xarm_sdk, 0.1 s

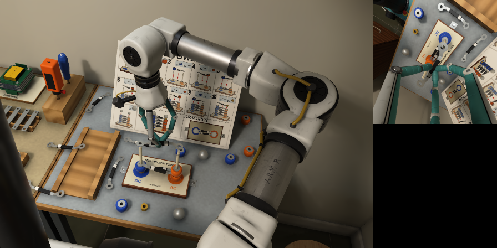R 486 -52 169, -4 -17 -98, 100 3 -5, 5, tips 0 -13 199, 5 4 198, -5 4 198. Base. Camera -75 -163 870, 67 5 -74, 17 -98 9
arm.set_servo_cartesian([485.9, -52.2, 169.4, -177.1, 9.8, 92.2])
arm.set_gripper_position(24)
arm.move_thumb(0.0, -13.0, 199.2)
arm.move_index(5.3, 4.4, 198.0)
arm.move_middle(-5.1, 4.3, 198.1)
base.move(0.0, 0.0, 0.0)

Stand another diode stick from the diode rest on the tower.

arm.set_servo_cartesian([487.3, -53.6, 166.3, -176.7, 9.4, 90.3])
arm.set_gripper_position(0)
arm.move_thumb(0.0, 2.0, 194.2)
arm.move_index(-5.7, -3.6, 192.0)
arm.move_middle(7.9, -4.7, 192.1)
